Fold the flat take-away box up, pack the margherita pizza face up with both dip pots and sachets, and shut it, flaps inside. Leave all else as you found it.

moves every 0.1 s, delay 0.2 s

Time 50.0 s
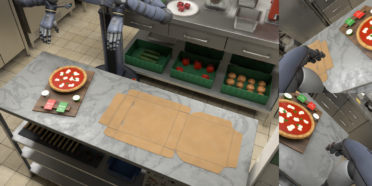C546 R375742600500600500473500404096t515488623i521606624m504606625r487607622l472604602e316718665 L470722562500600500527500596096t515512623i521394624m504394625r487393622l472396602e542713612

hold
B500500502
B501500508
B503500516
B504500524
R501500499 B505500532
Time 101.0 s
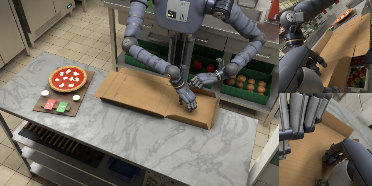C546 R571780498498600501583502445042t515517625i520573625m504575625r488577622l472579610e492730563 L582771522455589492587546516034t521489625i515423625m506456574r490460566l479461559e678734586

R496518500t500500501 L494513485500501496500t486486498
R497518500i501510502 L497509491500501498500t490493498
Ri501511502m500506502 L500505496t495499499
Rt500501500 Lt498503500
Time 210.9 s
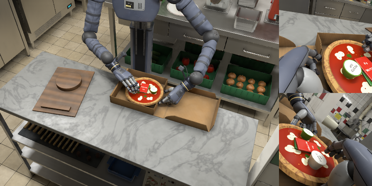C546 R496774522532589467562454437083t515498624i521596626m504596626r488597622l472598606e425757619 L536780511428564527535500594054t513500625i515407625m506456574r490460565l479461559e611735592

R499500499506500506500e495492486 L501501500500500499500
R499497500 L505501498499500498500
R500495500e494496495 L508501497499500497500
R500494500t500499500 L509500497499500496500
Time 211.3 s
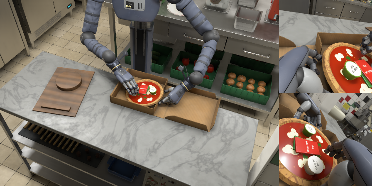C546 R495775522523594476566467432083t515498625i521596626m504596626r488597622l472598606e424755613 L536780511429565527535500594054t514500625i515407625m506456574r490460565l479461559e611734592

R500494500t499498500 L508499497499500496500
R500494500 L508499497498500497500
R500495500 L506500498499500498500i500499500m500500501r500500501l500500501
hold
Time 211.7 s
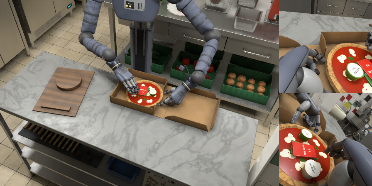C546 R495773522523595477566467432083t515498625i521596626m504596626r488597622l472598606e422753611 L540780510432569526535499594054t515501625i515407625m506456574r490460565l479461559e613732591

hold
hold
R498480509502499502500t500507500i500492500m500492500r500492500l500496502 Lt499500499
R496462521505499505500t500511500i500489500m500489500r500488500l500493503
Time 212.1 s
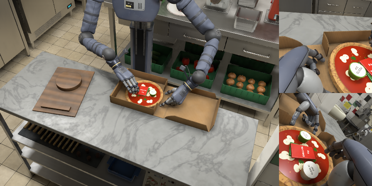C546 R495771522523595477566467432084t515497625i521596626m504596626r488597622l472598606e422753611 L541780509434570525535499594054t516501625i515406625m506456574r490460566l479461560e613732591

R494471537509498510500t500510500i500489500m500489500r500488500l500492503 L499500501
R494490550513498514500t500510500i500489500m500488500r500488500l500489502
R493503555515498515500t500510500i500489500m500488500r500488500l500488501 L499501501t499500500
R493514552514497514500t500509500i500490500m500493500r500495500l500488500 L499501501
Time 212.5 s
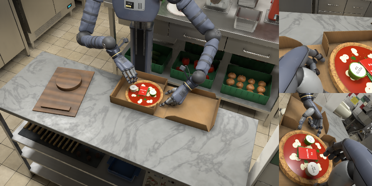C546 R493761534513598487570482431063t515507625i521585626m504585626r488585622l472590609e419751609 L541780509434570525535500594054t515501624i515406625m506456574r490460566l479461560e613732591

R495532536510498510500t500509500i500495500m500494500r500495500l500497500
R497536517505499505500t500503499i500497499m500497499l500496500 L499501501
R499520505t500499500i500499500r500498500l500499500 Lt498501501
Rt500502499i500497499m500498499r500499500l500497500
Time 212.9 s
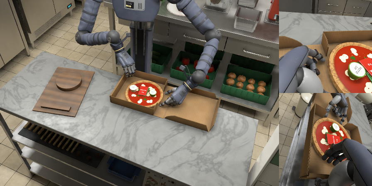C546 R490770554496600503573505432041t515518625i521574626m504575626r488576622l472579610e417752612 L541780510434570525535499594054t515500624i515406625m506456574r490460566l479461560e613732591

Rt501510498i500494499m500497499
R500500500t500501500i500499500m500501500 L500500500
Rt500506499i500498500m500499500r500493500l500494500
Rt501511499i500496500m500498500 Lt498501499
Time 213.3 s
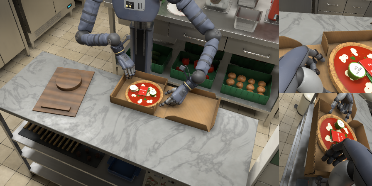C546 R490773554495600504573506432034t515522624i521570624m504572624r488574622l472576610e417753614 L541780509434570526535499594055t515501625i515406625m506456574r490460566l479461560e613732591

Rt501516497i500493499m500495500r500498500l500497500
Rm500496499r500498500l500497500
Rt500494501i500507501m500503501r500505500l500505500
Rt499488502m500505501
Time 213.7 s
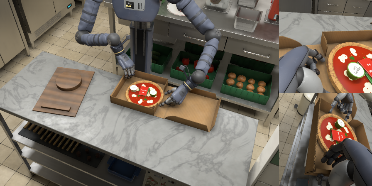C546 R489773554495600504573506432024t515528623i521565624m504569625r488569622l472571610e416753614 L541780510434571525535499594055t514501624i515406625m506456574r490460566l479461560e613732591

Rt499487502
R500511501t500495500r500502500 L500501501t499499500
R500528502t501500500 L499501502
R500528502t500502500
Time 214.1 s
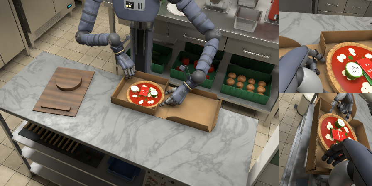C546 R490773554495600504573506432039t515519625i521573625m504573625r488573622l472576610e417753614 L541780510434570525535499594056t515502624i515406625m506456574r490460566l479461560e613732591

R500513502 L499502501
R498509502t500501500
R498509502502500502500
Ri501503501m500502501
